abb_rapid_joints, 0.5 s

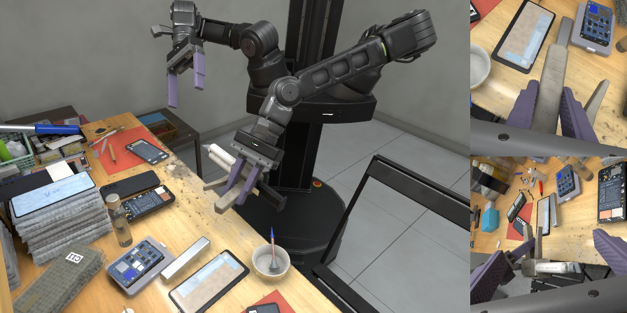R joints 126 76 125 140 102 -53 56, 430 -368 276, 78 17 -60, -32 -72 -62, 110. L joints -7 69 41 79 93 -40 55, 628 -212 120, 47 -37 -80, -49 -86 12, 28. Torso joints 528. Camera 1136 -153 599, -81 -9 -58, -12 99 1
T_ROB_R: MoveAbsJ [126.5,75.7,125.2,140.0,102.1,-53.2,56.0], vmax, fine, tool0;
T_ROB_R: g_MoveTo 110.0;
T_ROB_L: MoveAbsJ [-7.4,68.7,41.2,78.6,92.9,-40.1,55.5], vmax, fine, tool0;
T_ROB_L: g_MoveTo 28.2;
Set_torso [527.9];

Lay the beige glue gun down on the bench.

T_ROB_R: MoveAbsJ [126.3,76.3,125.5,140.0,101.2,-54.2,56.4], vmax, fine, tool0;
T_ROB_L: MoveAbsJ [-21.1,87.2,40.5,52.0,95.6,-45.8,43.1], vmax, fine, tool0;
T_ROB_L: g_MoveTo 0.4;
